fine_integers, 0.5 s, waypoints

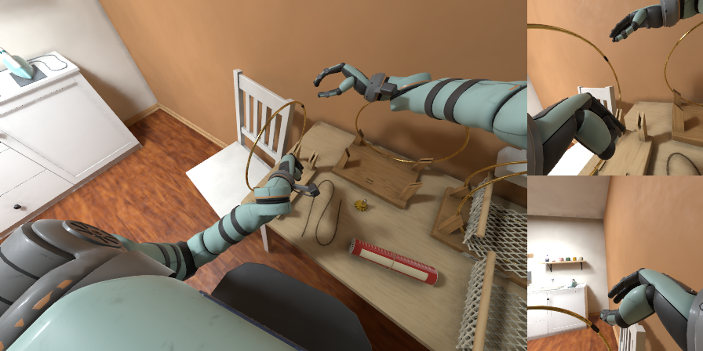R 617 97 1071, -34 83 -44, 71 53 45, 22, tips 13 22 105, 18 56 106, 3 57 105. L 472 86 900, 55 -36 -75, -77 -56 -30, 0, tips 17 -37 68, 15 -39 104, 5 -37 63. Base. Head 24 49. Camera 130 32 1354, 50 27 -82, 40 -91 -5
61736,9723,107071,-7097,-20896,-10339,2163,1264,2213,10456,1773,5617,10575,338,5654,10513,47170,8568,90012,25169,-14593,10915,0,1744,-3704,6751,1457,-3928,10431,523,-3660,6257,0,0,0,4164,8509

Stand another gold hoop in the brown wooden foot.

60487,11875,102763,-7085,-20902,-10333,2122,1271,2215,10460,1774,5534,10527,336,5649,10516,47175,8530,90020,25176,-14603,10914,0,1812,-3691,6766,1445,-3969,10475,518,-3611,6256,-1,12,2,4164,8509
